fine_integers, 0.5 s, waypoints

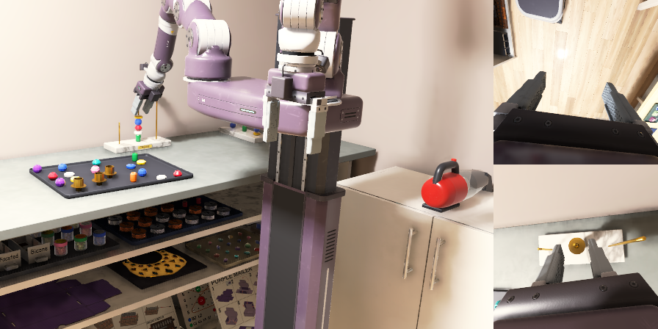R -97 -755 146, 4 -53 -85, -100 -7 0, 42. L 323 363 309, 0 0 -100, 0 100 0, 94. Base. Camera 1077 1025 534, -67 -69 -26, -72 69 5
-9729,-75480,14633,19778,-18385,5706,4174,32339,36306,30927,-1,-31412,-19,9400,0,0,0

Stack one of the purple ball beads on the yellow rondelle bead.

-2187,-68032,15696,22130,-16246,6402,4174,32313,36476,30877,-1,-31406,18,9400,-1,2,-1
